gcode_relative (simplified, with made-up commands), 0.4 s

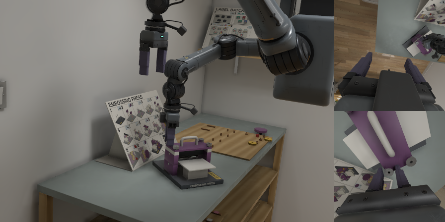R 477 60 989, 1 0 -100, -59 81 -1, 34. L 432 315 1300, 0 0 -100, 0 -100 0, 94. Base. Camera -181 1391 1459, 44 -87 -23, -88 -47 8

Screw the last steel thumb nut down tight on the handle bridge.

T1 G91 G1 X0.7 Y0.0 Z-0.2 A-0.3 B0.3 C50.5 S34.2
